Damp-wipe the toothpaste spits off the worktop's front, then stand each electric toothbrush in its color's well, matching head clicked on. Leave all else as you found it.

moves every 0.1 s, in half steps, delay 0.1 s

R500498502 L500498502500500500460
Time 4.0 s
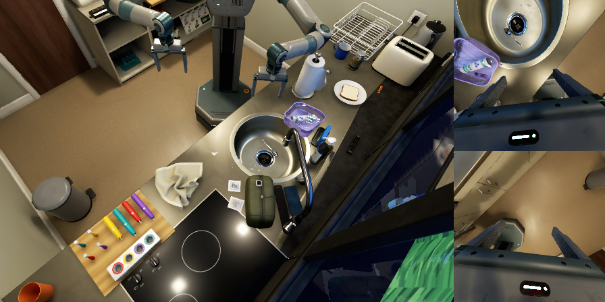C561 R441738497500600500400500502128e375680550 L564749469500600500400500502128e625699526

R519478503493494497500 L502484514500498500460e506484501
R547446504480484491500 L505462530500496500460e521454504
R576416505469476487500 L508442547500492500485e534430510
R592396506463472484500 L512430557500490500500e537430514
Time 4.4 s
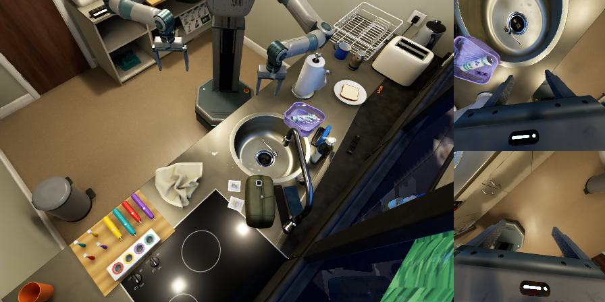C561 R446732496504600493400503496128e375678550 L564745472500600500400500501080e628693526

R599390507463470484500 L513426561500490500500e535432516
R601388507462468482500 L511426561500490500500e533432516
R600390505462468482500 L510428559502490500500e529438517
R600388505462468482500 L510428559502490500500e528430519
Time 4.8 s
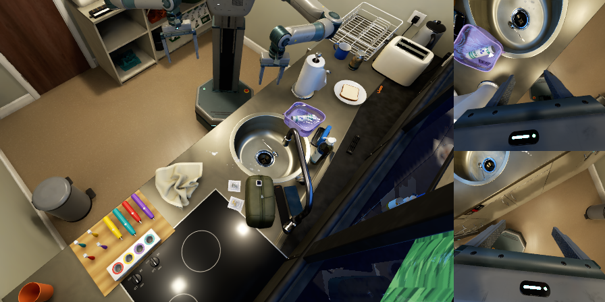C561 R461715497515595474403509478128e377672549 L566734481500600499400500495080e634682529

R601386507460468483500 L510426559502490500500e528434521
R599386509460468483500 L511426561502490500500e524442520
R599386511460468483500 L511424561502490500500e522436522
R601386510460468483500 L509426561502490500500e523436524
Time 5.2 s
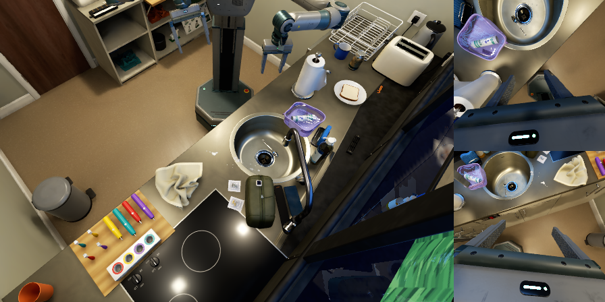C561 R477698498529586458409511460128e380666547 L568722490500600500401500490080e639672533

R601384509462468482500 L509426561500490500500e523440526
R601384510462466482500 L509426559500490500500e521450525
R599384511462466480500 L510426559500490500500e519446527
R602384512460468481500 L510426559502490500500e518434531
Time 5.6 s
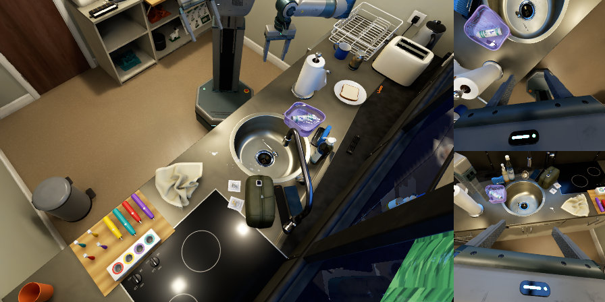C561 R493680499544573448419509442128e384661543 L569711499500600499401500484080e642663537

R600382515460468481500 L509426561502490502500e516436532
R600382515460468483500 L507426562502490502500
R582402514467474486500 L507440552
R552438509
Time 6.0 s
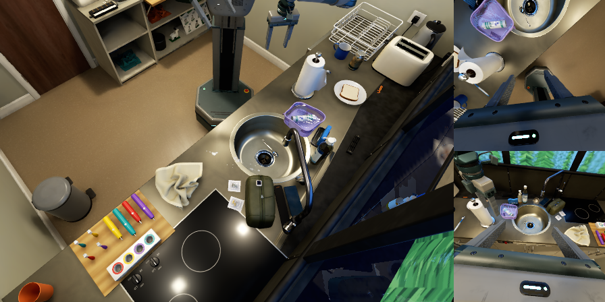C561 R508662500559557444430502429128e390657539 L571700508500600500402500479080e645654542

R523470506489492494500 L503482516
R507490503
hold
hold
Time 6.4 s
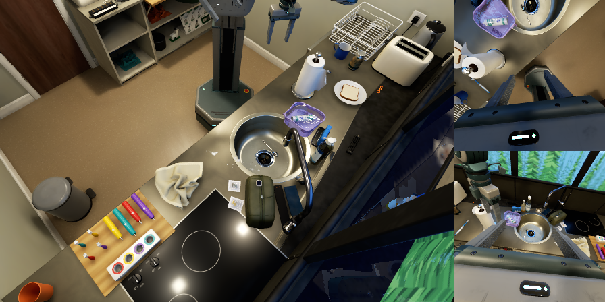C561 R511659501563553443433500426128e391657539 L571698509500600500402500478080e646653543

hold
hold
hold
R499498504 L499496504
R499496506
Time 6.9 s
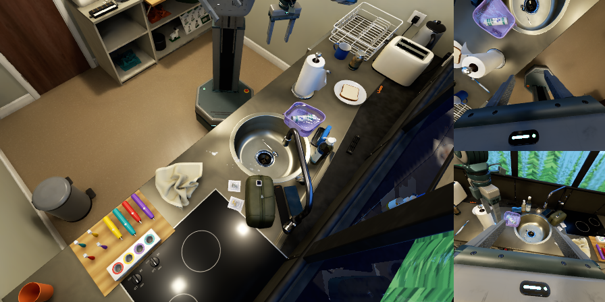C561 R511659501563553443433500426128e391657539 L571698509500600501402500478080e646653543

hold
L499498504
R501498504
hold
hold
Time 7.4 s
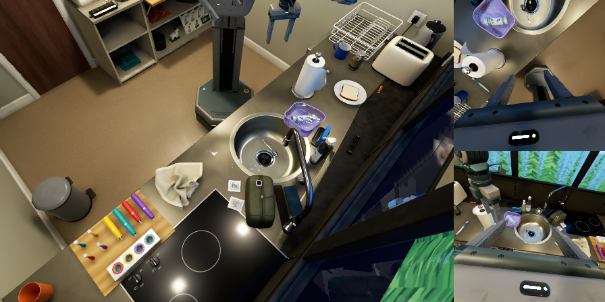C561 R511659501563553443433500426128e391657539 L571698510500600500402500478080e646652543

hold
B502498501
B505494502
L498498502 B508490503
B511487503
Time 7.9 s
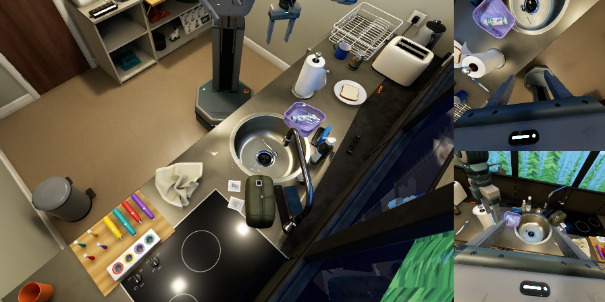C561 R511658500563553443433500426128e390657536 L571697509499600500402499478080e644653542

B514483504
B517479506
B520475507
B523472508
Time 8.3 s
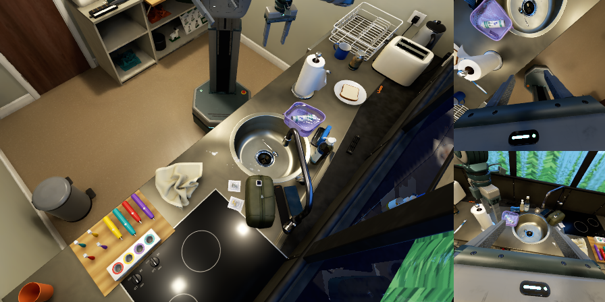C561 R505659494564553444434500425128e383657528 L564698504500600501403500477080e637653538

B526469509
B528466510
B531463511
B534459511
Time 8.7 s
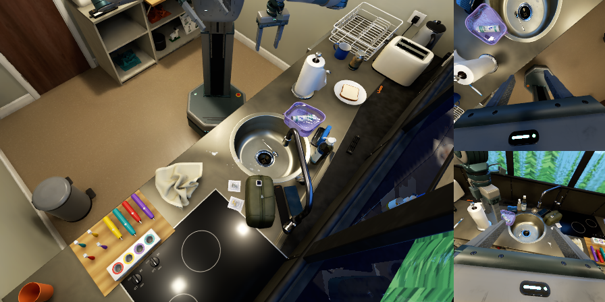C561 R495659483565553446436500423128e372657512 L554698494499600500403500474080e625653530

B536456512
B538454513
B540452514
B542450514
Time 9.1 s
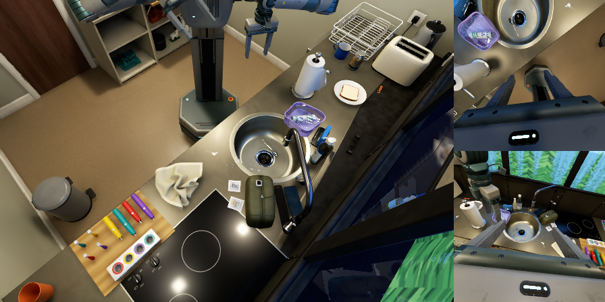C561 R481659467567553448439500421128e357657492 L540698480500600500404500470080e610653518

B544448515
B545446516
B546445516
B547444516
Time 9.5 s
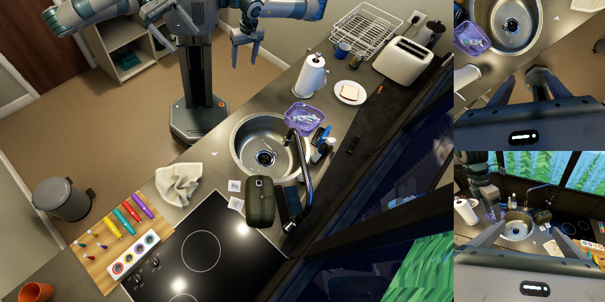C561 R467659447569553451442500418128e341657466 L525698463500600500406500466080e593653504

B549442516
B549441517
B550441517
B550441517
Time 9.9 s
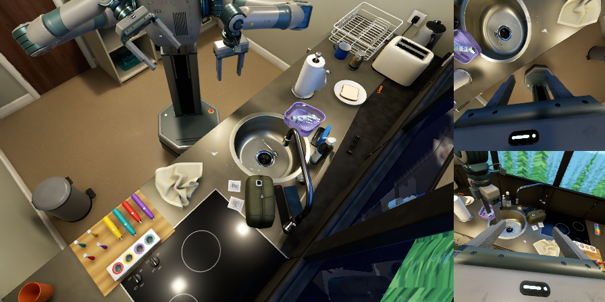C561 R451659425572553455447500415128e325657437 L509698444500600500408500462080e574653488

B550440517
B550440517
B550441517
B549442517
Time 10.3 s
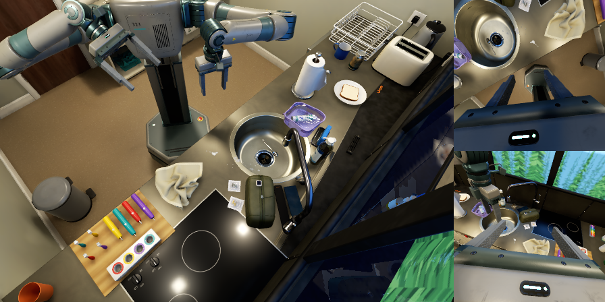C561 R436659401574553458451500413128e310657407 L493697423500600500410500457080e556652470

B548443516
B547444516
B546445516
B544446516
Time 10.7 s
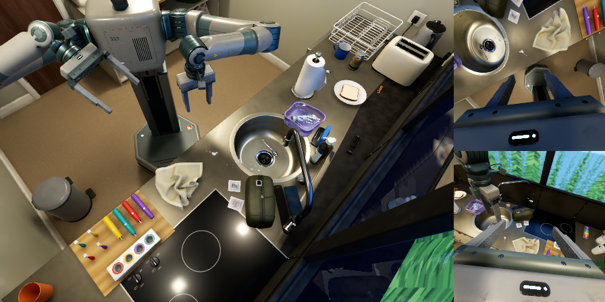C561 R424659378576553462455500411128e297657378 L479698402500600500412500453080e540652453

B543448515
B541450514
B540453513
B538455512
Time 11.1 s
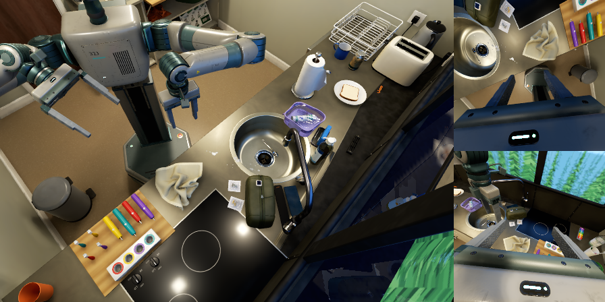C561 R413659356577553465459500409128e287657352 L467697383500600500414500449080e526652437

B535458512
B532461512
B530464511
B528466509
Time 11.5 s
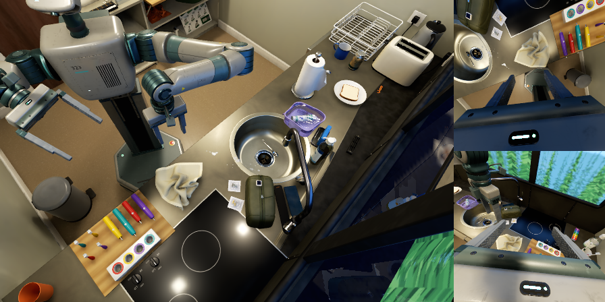C561 R405659338579553468462501407128e279657331 L458698367500600501416500446080e516652424

B525470508
B522473508
B519477507
B516480506
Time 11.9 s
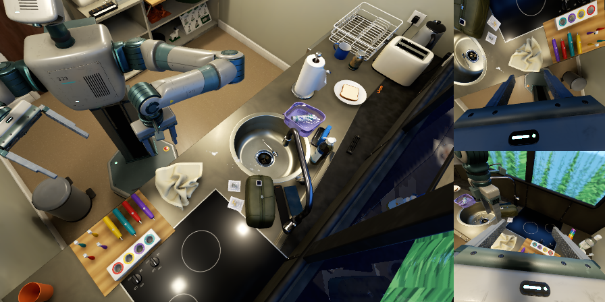C561 R400659326579553470465501407128e275657316 L452698356500600500417500444080e509652414

B513484504
B510488503
B507492502
R501498504 B504496501
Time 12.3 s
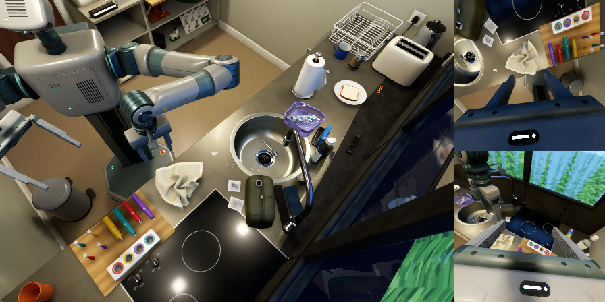C561 R397659319580553471466501406128e272657309 L449697350500600500418500443080e506652410

hold
hold
hold
hold
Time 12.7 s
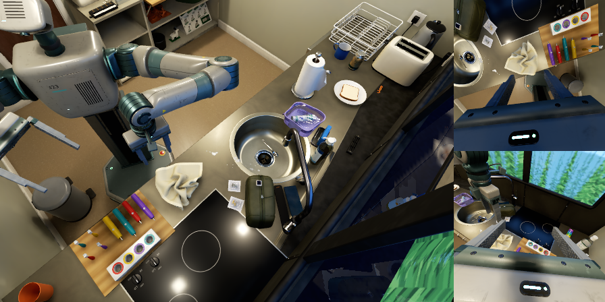C561 R397658319580553471466500406128e272657308 L450697350500600500418500443080e506652409

hold
hold
hold
hold
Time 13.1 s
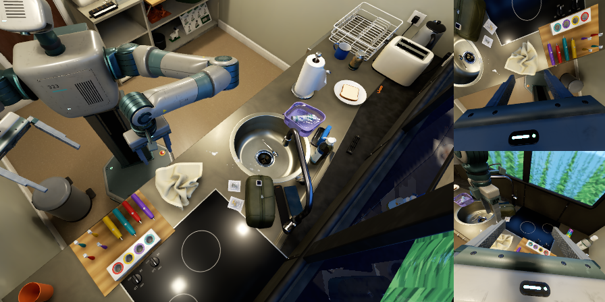C561 R397659319580553471466500406128e272657308 L450698350499600500418500443080e506652409

hold
R498500502 L498500502
R498506502e502512498 L498506502e499510496
R498518502e502522500 L498516502e499520496
R498530502e502534500 L498530502e499534496
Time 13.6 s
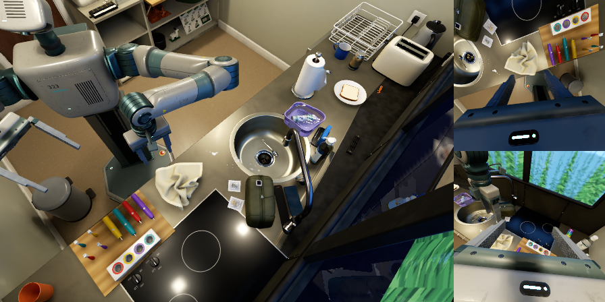C561 R397660319580553471466500406128e272658308 L450699350500600500418500443080e506653409

R498540502e500546500 L498540502e499544496
R498550502e500556498 L498552502e499554496
R498562502e500564498 L498562502e499560496
R498564502e500566498 L498564502e499562496
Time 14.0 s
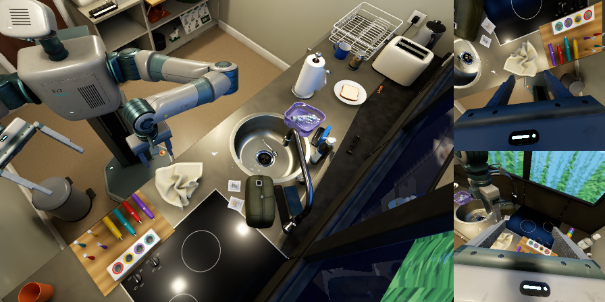C561 R397667319580553471466500406128e272665308 L450706350500600500418500443080e506661409

R498564502e500566498 L498562502e499562496
R498558502e500562498 L498558502e499560496
R498554502e502560498 L498554502e499558496
R498550502e502556500 L498550502e499554496
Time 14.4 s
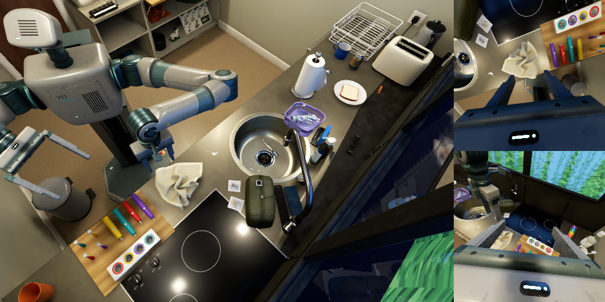C561 R397677319580553471466500406128e272675308 L450716350500600500418500443080e506670409

R498548502e502556500 L498548502e497554496
R498552502e502558500 L498552502e497556496
R498556502e500560500 L498556502e499560496
R498556502e500560500 L498556502e499558496
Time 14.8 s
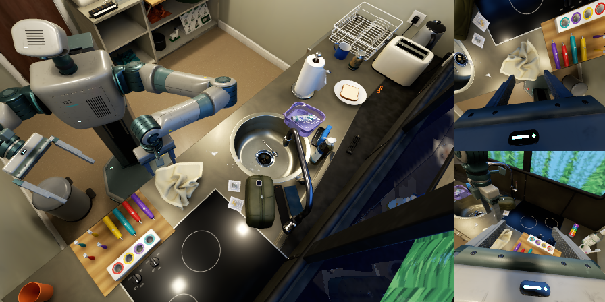C561 R397685319580553471466500406128e272683308 L450724350500600500418500443080e506679409

R498554502e500560500 L498554500e499558496
R498556502e502562500 L498554502e499558496
R498554502e502560500 L498554502e499558496
R498552502e502558500 L498552502e499556496
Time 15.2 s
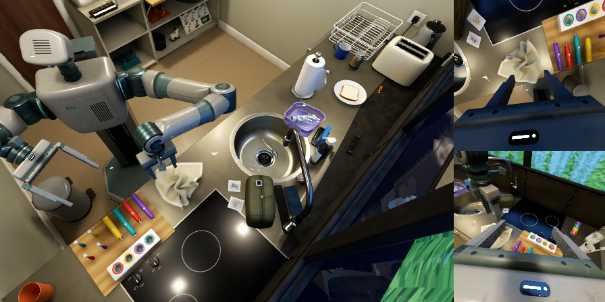C561 R397694319580553471466500406128e272692308 L449733350500600500418500443080e506687409

R498550502e502556500 L498550502e499556496
R498552502e500558500 L498552502e499556496
R498554502e500560500 L498554502e499558496
R498556502e502560500 L498556502e499558496
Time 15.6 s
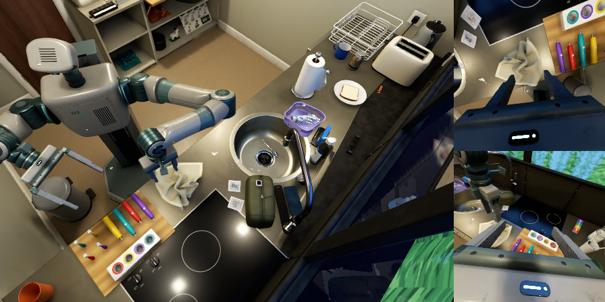C561 R397703319580553471466500406128e272701308 L449742350499600500418500443080e506696409

R498554502e502560500 L498554502e499558496
R498554502e502560500 L498554500e499558496
R498554502e502560500 L498554502e499558496
R498552502e500558500 L498552502e499556496
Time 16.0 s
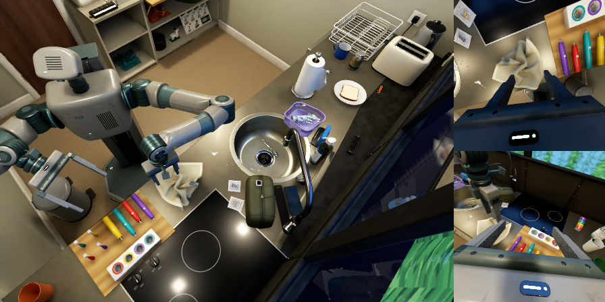C561 R397712319580553471466500406128e272710308 L449751350499600500418500443080e506705409

R498552502e500556500 L498552502e500556498
R498552502e500558500 L500552502e500556498
R498548502e502556500 L500548502e498554498
R498542502e502552500 L500540502e497550496
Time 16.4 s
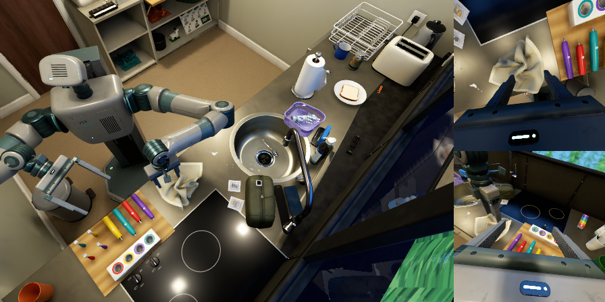C561 R397720319580553471466500406128e272718308 L450759350499600500418500443080e506713409

R498530502e502540500 L498530502e497538496
R498518502 L498518502e497526496
hold
hold
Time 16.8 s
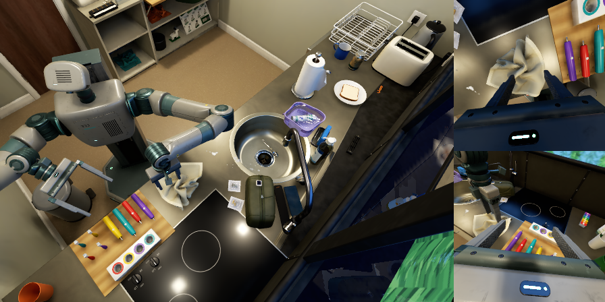C561 R397724319580553471466500406128e272723308 L450763350499600500418500443080e506718409

hold
L498500500
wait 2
L523510526500498500500
L543524547500496498500
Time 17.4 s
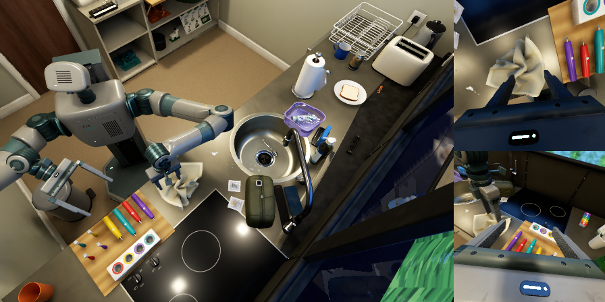C561 R397724319580553471466500406128e272723308 L450763350500600500418500443080e506718410

L548550554
L538574542500496500500
L521596525500498500500
L508604511
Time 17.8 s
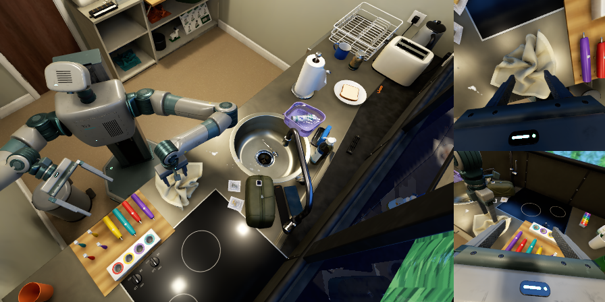C561 R397724319580553471466500406128e272723308 L457773357500600500419500441080e511725418

L501596504
L498580502e507534503
L498552502
L498528502500500500490
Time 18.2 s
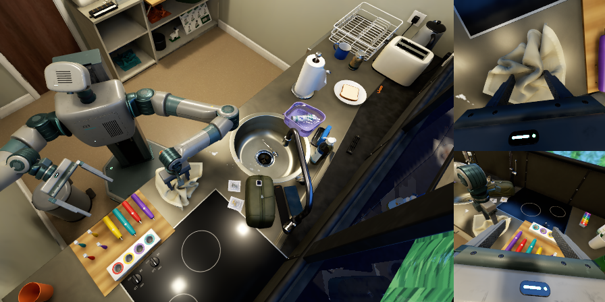C561 R397724319580553471466500406128e272723308 L457787357500600500419500441080e513732420

L498510502500500500490
L498506502500500500490
L501506504500500500490
L501506504502500498490
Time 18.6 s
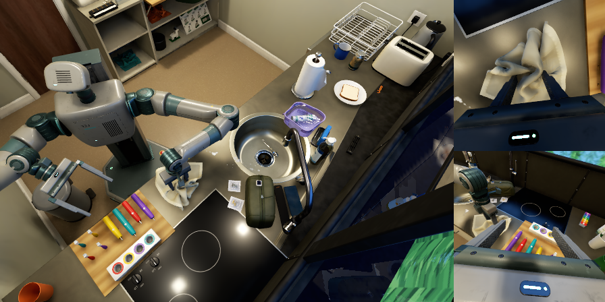C561 R397724319580553471466500406128e272723308 L457787357499600499419499441060e513732420

L501504504502500498490
L501504504502500498490
L501504504502500498490
L501506504502500498490
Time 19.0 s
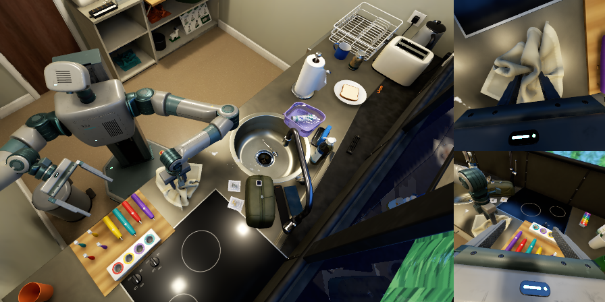C561 R397724319580553471466500406128e272723308 L457787357499600499419499441040e513732420

L501506504502500498490
L501506504502500498490
L501504504502500498490
L501504504502500498490
